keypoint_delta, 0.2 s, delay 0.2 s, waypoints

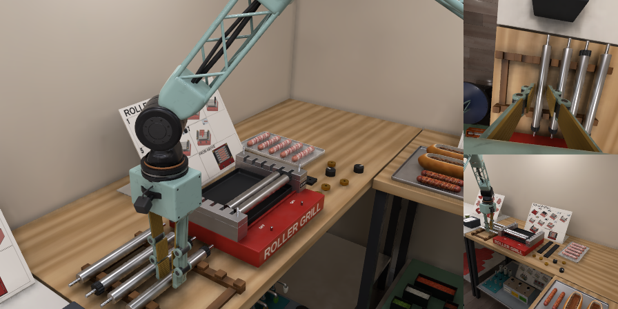R -120 642 792, 0 100 0, -81 0 58, 34. Base. Camera 688, 1 42 91, 100 -1 0

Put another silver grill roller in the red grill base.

R500500500472500519528500480 B500500500
